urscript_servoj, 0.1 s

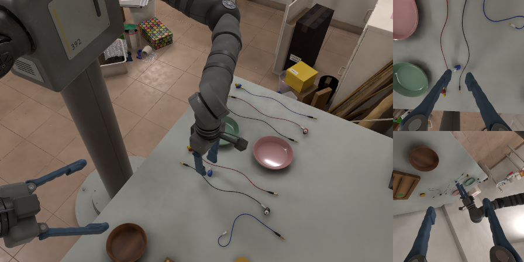R joints -22 54 45 123 -97 102 -57, 370 -360 1051, 36 76 -54, -75 58 31, 124. L joints 74 6 -86 83 -141 109 31, 499 -71 855, 0 0 -100, -19 -98 0, 37. Camera 701 -528 1654, -28 54 -79, 89 45 0
servoj([-0.3825, 0.9465, 0.7770, 2.1389, -1.6933, 1.7736, -0.9975]) # right
rq_move(0) # right
servoj([1.2869, 0.0972, -1.5094, 1.4431, -2.4680, 1.9056, 0.5384]) # left
rq_move(179) # left

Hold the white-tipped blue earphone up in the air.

servoj([1.2851, 0.0993, -1.5092, 1.4440, -2.4677, 1.9012, 0.5390]) # left
